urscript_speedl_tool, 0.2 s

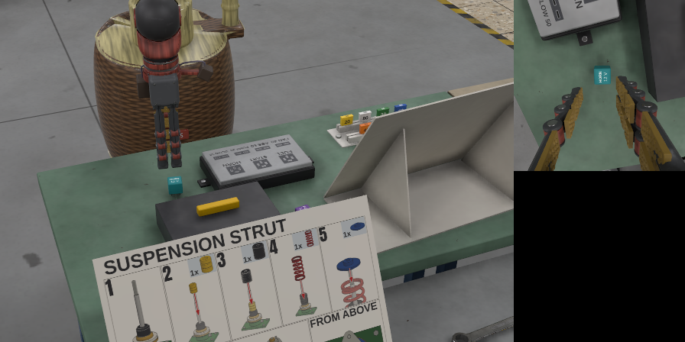R -173 821 1309, 0 100 1, 18 1 -98, 44. Camera 1745, 0 55 83, 100 0 0

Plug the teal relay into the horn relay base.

speedl(in_tool([-0.001, 0.000, 0.081, 0.00, 0.00, 0.00]), a=5)
rq_move(170)
